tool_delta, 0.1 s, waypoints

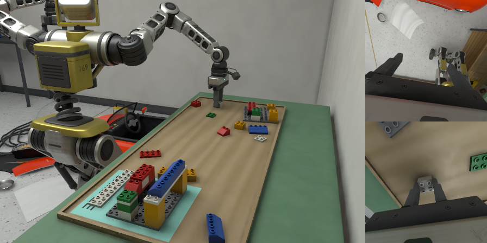R 153 424 1286, 0 100 0, -49 0 -87, 30. L -633 199 1604, 0 100 0, 92 0 -38, 110. Base. Camera 1272, 0 37 93, 100 0 0

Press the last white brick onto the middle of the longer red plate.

R500500500500500500490 B500500500
